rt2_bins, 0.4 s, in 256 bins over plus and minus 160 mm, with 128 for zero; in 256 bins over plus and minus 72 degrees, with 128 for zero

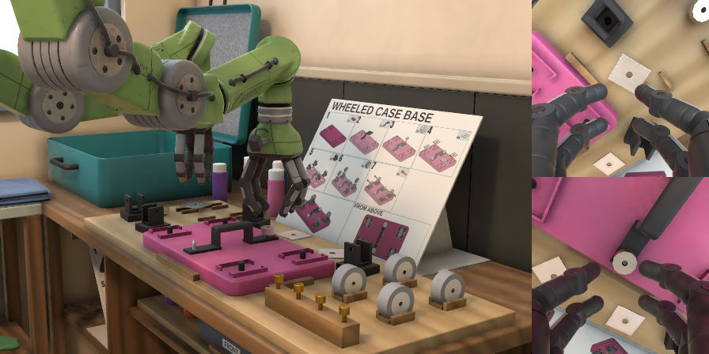R 547 31 102, -1 -1 -100, -56 83 0, 34, tips 18 -25 147, 18 25 147, -18 25 147, -18 -25 146. L 500 243 129, 0 0 -100, 66 75 0, 24, tips 19 20 146, 18 -20 147, -18 -20 147, -18 21 147. Base. Camera -167 -1060 404, 53 83 -19, 84 -54 0

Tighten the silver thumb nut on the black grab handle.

0 129 134 127 128 128 129 187 128 128 128 128 128 128 128 128 128 128 128 128 122 159 132 127 128 186 205 128 128 128 128 128 128 128 128 128 128 128 128 128 128 128
